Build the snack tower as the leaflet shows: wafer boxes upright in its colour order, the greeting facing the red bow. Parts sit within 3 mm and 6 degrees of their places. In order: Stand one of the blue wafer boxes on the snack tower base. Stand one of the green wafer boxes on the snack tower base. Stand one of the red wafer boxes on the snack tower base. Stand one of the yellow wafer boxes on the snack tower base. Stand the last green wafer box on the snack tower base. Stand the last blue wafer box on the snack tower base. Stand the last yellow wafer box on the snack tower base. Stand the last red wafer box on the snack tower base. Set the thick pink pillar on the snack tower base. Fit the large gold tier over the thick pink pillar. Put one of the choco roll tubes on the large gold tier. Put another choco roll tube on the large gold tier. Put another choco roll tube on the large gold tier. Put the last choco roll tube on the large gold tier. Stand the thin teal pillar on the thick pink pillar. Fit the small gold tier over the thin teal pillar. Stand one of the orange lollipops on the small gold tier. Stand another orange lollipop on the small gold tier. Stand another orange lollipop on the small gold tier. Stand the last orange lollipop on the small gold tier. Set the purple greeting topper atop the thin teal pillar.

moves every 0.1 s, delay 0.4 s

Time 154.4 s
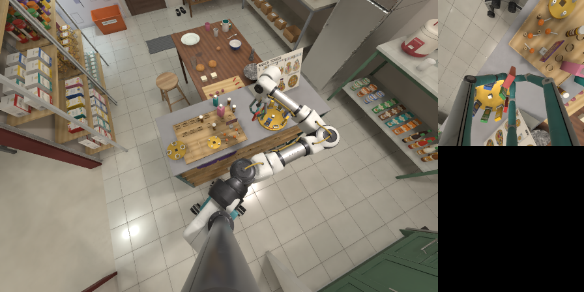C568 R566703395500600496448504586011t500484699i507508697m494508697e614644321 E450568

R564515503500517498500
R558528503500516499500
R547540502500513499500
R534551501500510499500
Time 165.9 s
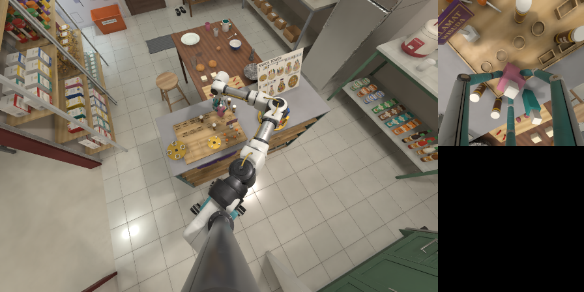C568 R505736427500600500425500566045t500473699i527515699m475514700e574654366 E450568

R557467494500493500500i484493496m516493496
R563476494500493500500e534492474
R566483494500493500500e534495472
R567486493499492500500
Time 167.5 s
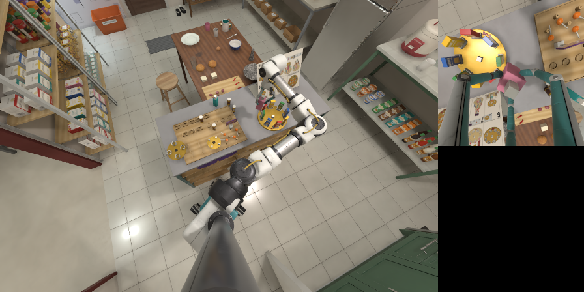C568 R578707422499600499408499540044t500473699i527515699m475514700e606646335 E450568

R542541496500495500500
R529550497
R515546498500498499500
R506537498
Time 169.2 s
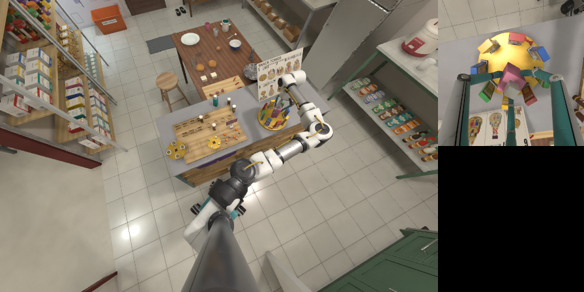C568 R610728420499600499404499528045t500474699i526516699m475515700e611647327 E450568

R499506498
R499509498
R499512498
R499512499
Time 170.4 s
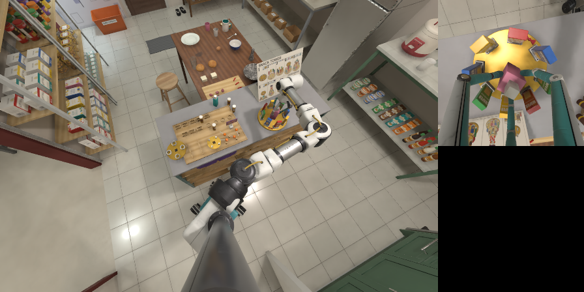C568 R610735420498600499404499527047t500473699i528516700m474515700e610648328 E450568

Rt500498500i501501500m499501500
R499499499t500497500i502502500m498501500
Rt500492501i506503500m494503500
Ri504502500m495503500
hold
Rt500498500
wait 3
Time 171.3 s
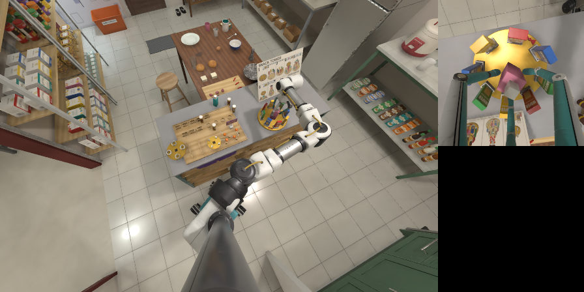C568 R610736420498600499404499527061t500464700i533519700m468518700e610648328 E450568

hold
hold
R498499499
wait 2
R498487499e498505503
R498473499t500497500i502501500m498501500e498502504
R499454499t500492500i507504500m493504500
R497444498t500487500i511507500m489507500
R485441494500499500500t500484500i514508500m486508500
R471448488500497500500t500484500i515508500m485508500
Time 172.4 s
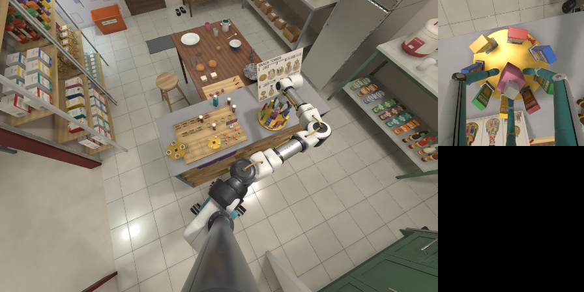C568 R610735420498600499404499527063t500462700i533519700m467519700e610648328 E450568

R455463482500496500500t500484500i515508500m485508500e503498494
R444479477500495499500t500484500i515509500m485509500e504501492
R437493476500494499500t500484500i515509500m485509500
R435501474500493499500t500484499i514509499m486509499
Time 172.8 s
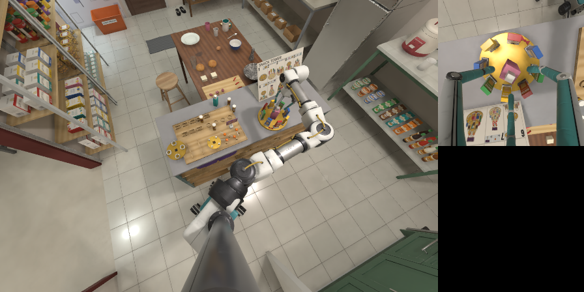C568 R609718420498600499404498527090t500448700i544526700m456526700e611645326 E450568

R434505475500493499500t500488499i510506499m490506499
R434507474500494499500t500494500e498503505
R434508474500494500500
R434508475500494500500
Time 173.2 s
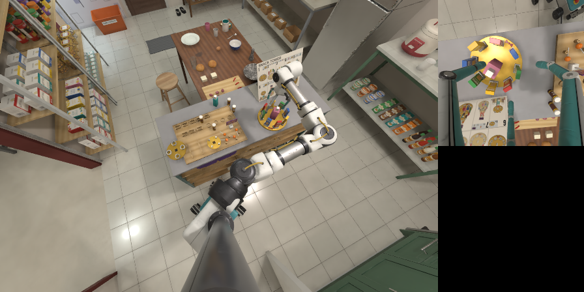C568 R592710414500600500402500522136t500426700i564537700m436537700e613645323 E450568

R435508475500494500500
R435508475500494499500e490502520
R435507474500493499500e488504523
R435507474500493499500e485504527
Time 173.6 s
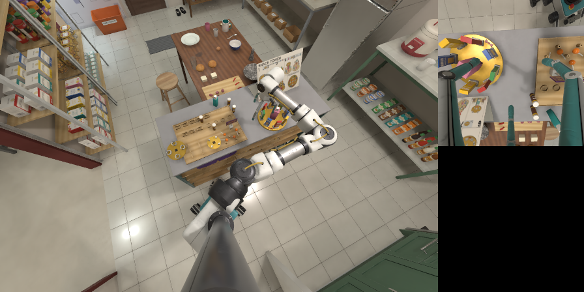C568 R570712405501600501401501515158t500414699i574543699m426543699e613646323 E450568

R435507474500494499500e481503531
R435508474500494500500e477503534
R435508474500494500500
R435507475500493500500
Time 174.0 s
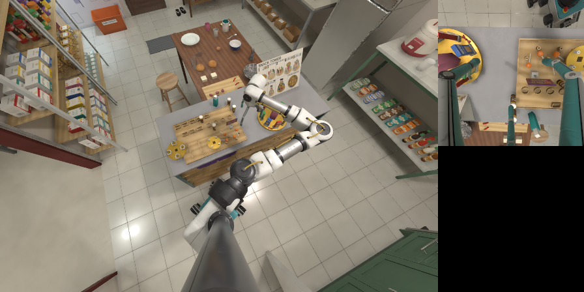C568 R549715397503600501400503507158t500414700i574543699m426543699e610646329 E450568

R435507474500494499500
R435508474500494499500
R435508474500494499500
R436508474500493499500
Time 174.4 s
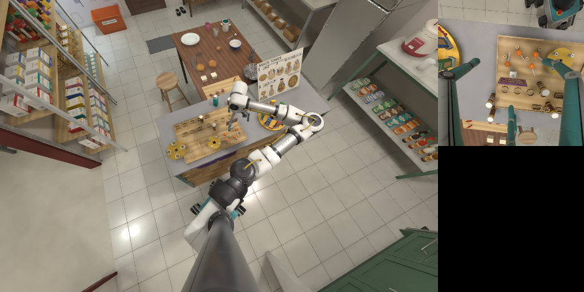C568 R527718389504600502400504500158t500414700i574543699m426543699e603646340 E450568

R436507474500493499500
R435508474500494499500
R435507474500494499500e439509535
R435507474500494499500
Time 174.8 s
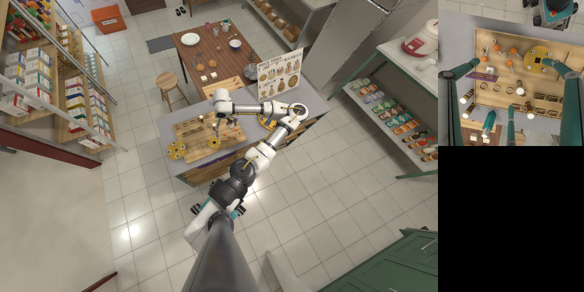C568 R506721381506600503400506493158t500414700i574543699m426543699e590648355 E450568

R436507474500494499500
R436507473500494499500
R436508473500494499500
R436508473500494499500
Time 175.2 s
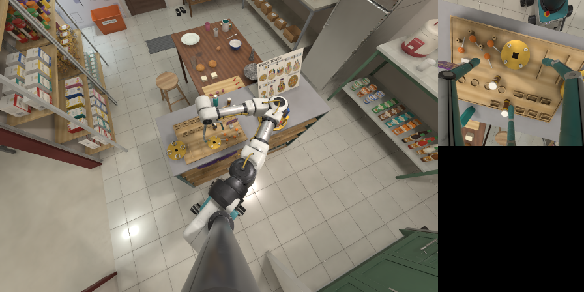C568 R484724372507600503401508485158t500414700i574543699m426543699e570653368 E450568

R436508474500494499500
R436508474500493500500
R437510474500493500500
R438514475500494500500
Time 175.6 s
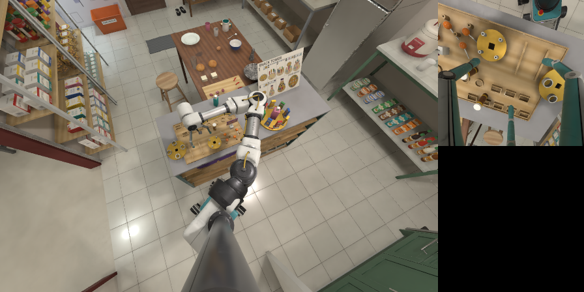C568 R463726364509600503403510478158t500414700i574543699m426543699e546655377 E450568

R443523476500495499500
R450530479500495499500
R465533485e466515490
R481530491
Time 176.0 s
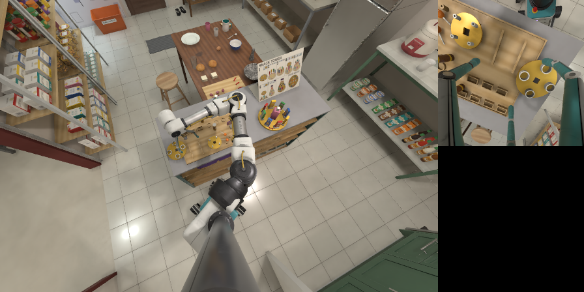C568 R442729356510599504405511471158t500414700i574543699m426543699e522659379 E450568

R493520496
hold
hold
hold
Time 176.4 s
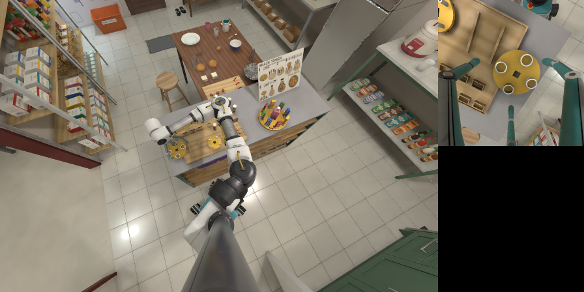C568 R425739349512599504407513466158t500414700i574543699m426543699e503664375 E450568

R500499498
hold
hold
hold
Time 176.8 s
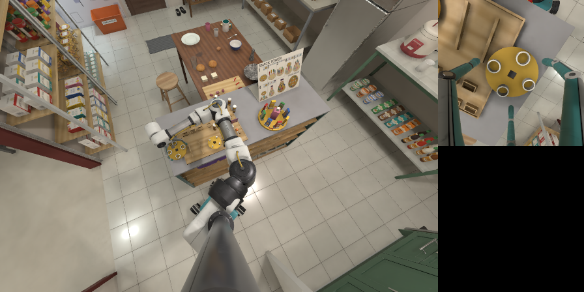C568 R423745349511599504407512465158t500414700i574543699m426543699e501667374 E450568

R501499498
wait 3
R501505499
R501511499501499500500
R501516499
R500517499
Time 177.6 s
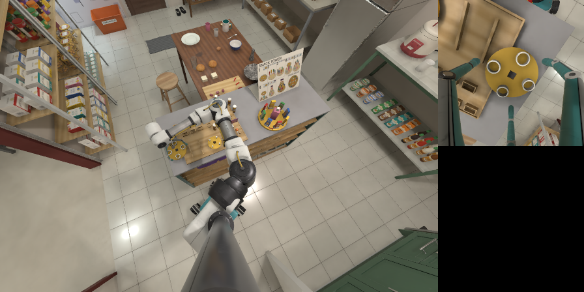C568 R423745348511599504407512465158t500414700i574543699m426543699e502667374 E450568

R500517499
R500516499
R501510498
hold
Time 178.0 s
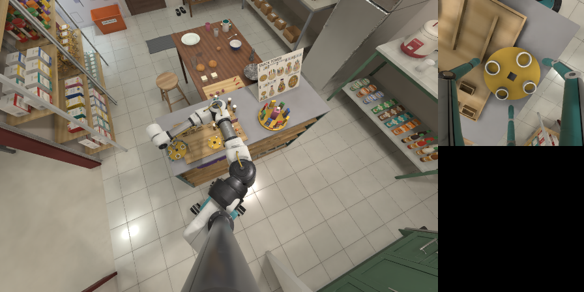C568 R423749348511599505407512465158t500414700i574543699m426543699e502668374 E450568

R500500498
Rt500503500i497498500m503498500
Rt500508500i492495500m507495500
Rt500512500i489494500m510494500
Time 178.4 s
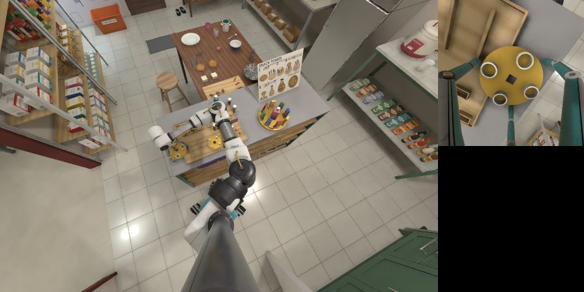C568 R423754348511599505407512465158t500414700i574543699m426543699e502671373 E450568

Rt500502500i496498501m504498501
Rt500504502i492495503m509495503
Rt500509502i485491503m516491503
Rt500511502i484491503
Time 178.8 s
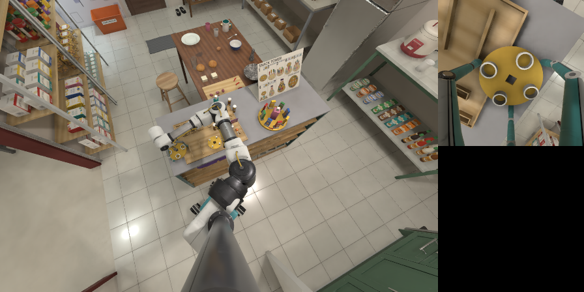C568 R423754348511599505407512465150t500419700i570541699m430541699e502671373 E450568

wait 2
R501487499
R503474500500501500500
R510457503
R521448507500502500500
